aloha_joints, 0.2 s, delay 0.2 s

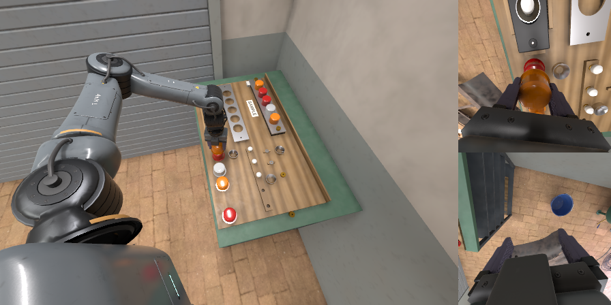R joints -35 132 16 130 -49 9 153, 362 -336 267, 0 0 -100, 0 -100 0, 94. L joints 78 73 -104 103 -66 -9 -11, 394 438 121, 0 0 -100, 76 -64 0, 56. Torso joints 596. Base. Head 55 61. Camera 197 54 831, 27 40 -87, 82 -57 0
[1.368, 1.269, -1.814, 1.794, -1.155, -0.152, -0.200, 0.59, -0.617, 2.296, 0.286, 2.274, -0.862, 0.166, 2.668, 1.00, 0.596, 0.000, 0.000, 0.000, 0.968, 1.065]

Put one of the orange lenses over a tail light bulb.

[1.402, 1.236, -1.838, 1.463, -1.140, -0.011, -0.314, 0.53, -0.619, 2.296, 0.286, 2.273, -0.861, 0.165, 2.668, 1.00, 0.596, 0.000, 0.000, 0.000, 0.968, 1.065]
